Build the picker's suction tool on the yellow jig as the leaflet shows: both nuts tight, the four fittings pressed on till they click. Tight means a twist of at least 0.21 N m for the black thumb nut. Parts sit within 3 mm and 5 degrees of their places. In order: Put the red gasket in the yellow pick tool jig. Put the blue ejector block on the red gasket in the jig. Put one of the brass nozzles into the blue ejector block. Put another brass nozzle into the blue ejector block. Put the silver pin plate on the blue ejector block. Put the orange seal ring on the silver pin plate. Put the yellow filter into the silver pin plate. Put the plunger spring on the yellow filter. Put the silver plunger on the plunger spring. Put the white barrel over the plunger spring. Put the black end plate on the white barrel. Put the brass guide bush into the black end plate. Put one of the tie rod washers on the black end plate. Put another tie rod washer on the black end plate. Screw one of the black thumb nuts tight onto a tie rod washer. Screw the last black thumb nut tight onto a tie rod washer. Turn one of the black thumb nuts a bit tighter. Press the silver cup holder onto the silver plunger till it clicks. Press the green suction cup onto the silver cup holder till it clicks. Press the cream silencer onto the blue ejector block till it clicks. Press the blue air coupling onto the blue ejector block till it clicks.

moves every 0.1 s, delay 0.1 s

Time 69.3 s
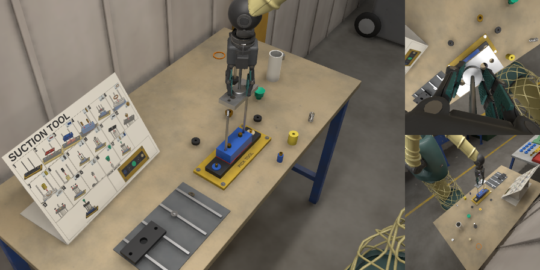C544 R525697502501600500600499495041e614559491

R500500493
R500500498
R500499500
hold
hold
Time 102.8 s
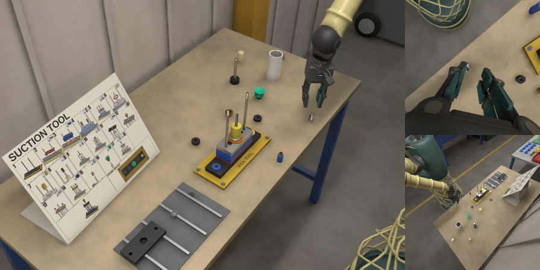C544 R595742542500600499400500505034e652591590

R504518503501500500500e489510501
R501509500
hold
hold
hold
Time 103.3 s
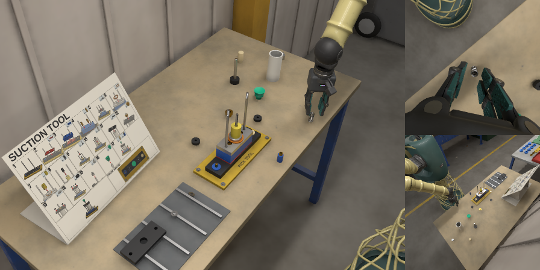C544 R597749543500600500400500505034e649593590

hold
hold
R497504498
R495510498
R496516498
R498518499
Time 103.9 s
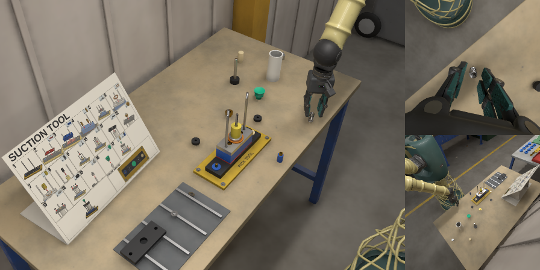C544 R595752543500600500400500505034e644596590

R500515500e489512501
R500511500e494510503
hold
R500501499
hold
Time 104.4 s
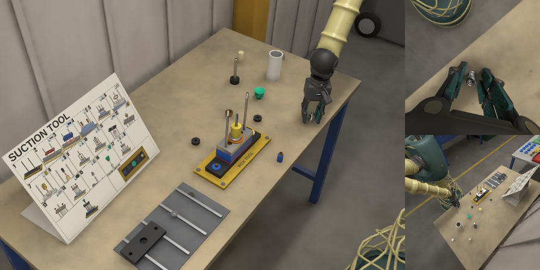C544 R595758543500600500400500505034e641600590

hold
R500500500500500500466
hold
hold
hold
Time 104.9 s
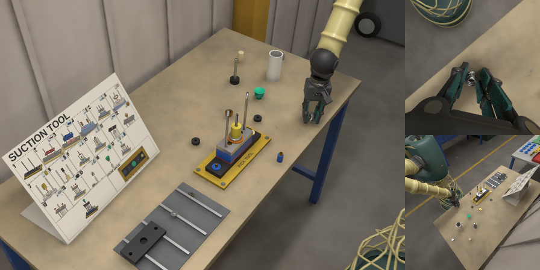C544 R595758543500600500400500505013e641600590

hold
hold
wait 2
R500488499
R499475499
R495462496e521477496
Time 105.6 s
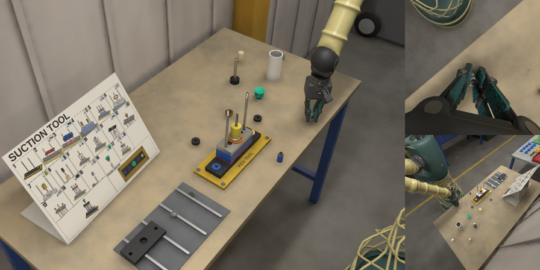C544 R595753543500600500400500505013e644596590

R489455492e523476495
R481454488e515477491
R475457484e506481489
R469462480e496485487
R465467478e489489486
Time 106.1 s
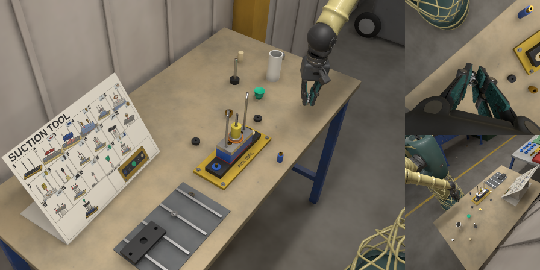C544 R584730536500600500400500505013e650584585

R463470477
R462472477
R461472476
R462472476e482496485
R462472476
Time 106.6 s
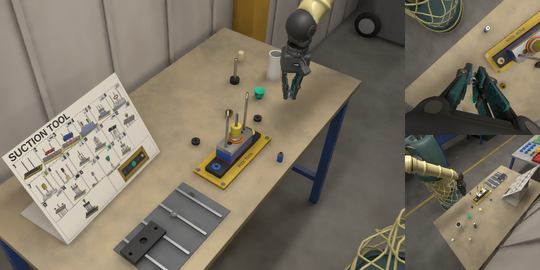C544 R563714523501600500400501505013e640580575

R462473477
R461472476
R462473476
R462473476e480499482
R462473477
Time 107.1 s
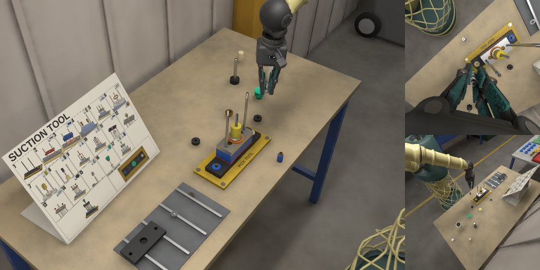C544 R542699510501600500400501505013e629578564

R462473477
R463478476
R471500481
R480524488
R491538496e480518497
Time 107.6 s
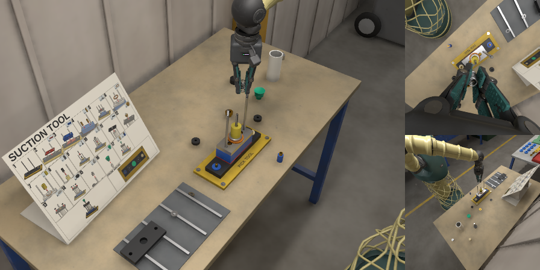C544 R525695500501600500400501505013e616580553

R498541500
R501532501
R501520500
R501510499
hold
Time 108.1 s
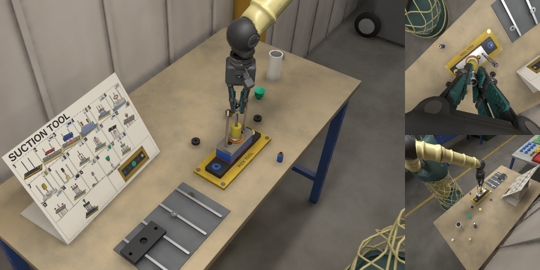C544 R524710499500600500400500505013e610586553

hold
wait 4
R500501500
R501502500
R501504500
R501504500
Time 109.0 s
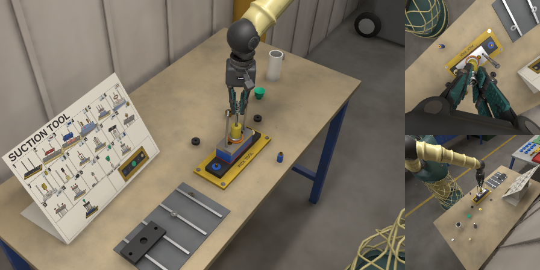C544 R525710500500600500400500505013e610586553

R500504500
R500504500
R500504500
R500504500
R500503500
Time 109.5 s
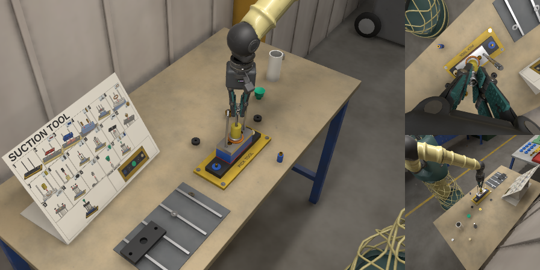C544 R525713500500600500400500505013e609587553

hold
hold
hold
R500506499
R500514499
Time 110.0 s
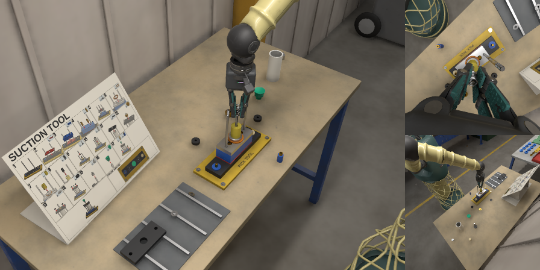C544 R525714500500600500400500505013e608588553

R500520500500499501500e493510502
R500521500
R501517500
R500511500
R500504500
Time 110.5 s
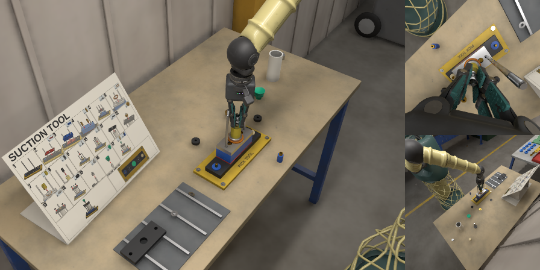C544 R525724500500600500400500504013e605592552

R500501500
hold
hold
R500499499500500500515
hold
